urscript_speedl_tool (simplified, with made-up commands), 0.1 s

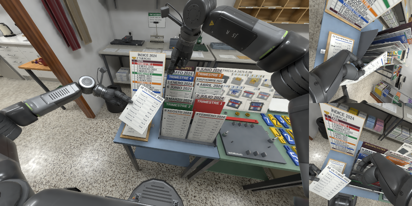R 72 233 436, -36 90 -26, 29 37 88, 13, tips 15 33 125, 24 61 125, 6 61 126, -10 41 65, -21 39 58. L -119 379 383, 87 8 -48, -24 -78 -57, 0, tips 15 -38 124, 23 -53 126, 6 -51 125, -10 -42 56, -22 -42 51. Base. Head 8 45. Camera 600, 0 71 70, 100 0 0

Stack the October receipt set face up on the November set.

right: speedl(in_tool([-0.037, 0.090, -0.025, -0.58, -0.21, -0.24]), a=5)
right: rq_move(220)
right: set_thumb([0.000, 0.000, 0.000])
right: set_index([0.000, 0.000, 0.000])
right: set_middle([0.000, 0.000, 0.000])
right: set_ring([0.000, 0.000, 0.000])
right: set_little([0.000, 0.000, 0.000])
left: speedl(in_tool([-0.053, -0.084, -0.050, -0.02, 0.33, -0.57]), a=5)
left: rq_move(255)
left: set_thumb([-0.018, 0.002, 0.002])
left: set_index([0.000, 0.000, 0.000])
left: set_middle([-0.003, -0.011, 0.007])
left: set_ring([0.001, -0.012, -0.002])
left: set_little([0.000, 0.000, 0.000])
set_base([0.000, 0.000, 0.00])
set_head([0.00, 0.00])
